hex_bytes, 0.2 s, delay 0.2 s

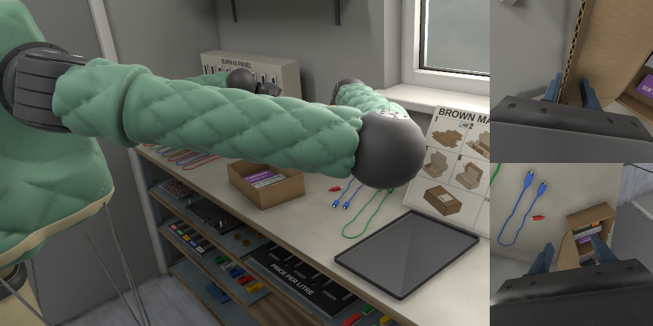R 153 515 1180, -35 85 38, -88 -17 -43, 70. L 76 480 1448, 65 70 31, -62 72 -31, 35. Base. Camera 699, -6 41 91, 99 13 0

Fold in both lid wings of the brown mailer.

7F78087FF8008008005CC56B8077B56508F87E95E1800800800
